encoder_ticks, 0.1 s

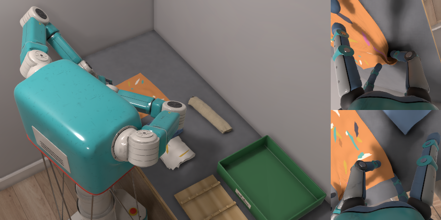R joints 69 -3 -86 93 -135 98 116, 306 81 29, 35 -8 -93, -93 9 -36, 33, tips 0 -23 123, 94 0 111, 0 23 123, -95 0 110. L joints 64 72 -105 134 -161 54 -81, 356 276 23, 45 -12 -88, -88 8 -46, 32, tips 0 23 123, 93 0 111, 0 -22 123, -94 0 110. Torso joints 434. Base. Camera -490 -829 1484, 49 43 -76, 67 -74 2
2830,2016,1067,3111,512,3160,3367,33,0,-23,123,94,0,111,0,23,123,-95,0,110,2777,2872,849,3576,218,2660,1123,32,0,23,123,93,0,111,0,-22,123,-94,0,110,434,0,0,2048

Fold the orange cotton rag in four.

2829,2019,1070,3116,514,3158,3367,32,0,-23,123,96,0,108,0,22,123,-96,0,109,2783,2874,847,3575,230,2658,1117,33,0,23,123,97,0,109,0,-23,123,-96,0,108,434,0,0,2048
